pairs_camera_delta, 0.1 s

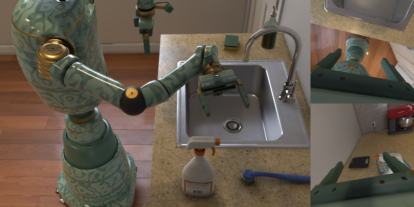R 215 12 1114, 22 80 -56, -97 22 -6, 110. L -26 -234 1418, 5 72 70, -5 70 -71, 110. Camera 1113, -5 -72 -70

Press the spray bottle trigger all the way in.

R: position x=-10 y=+23 z=+18 rotation rx=-2.2 ry=+4.6 rz=+4.3 | L: position x=+0 y=+0 z=+0
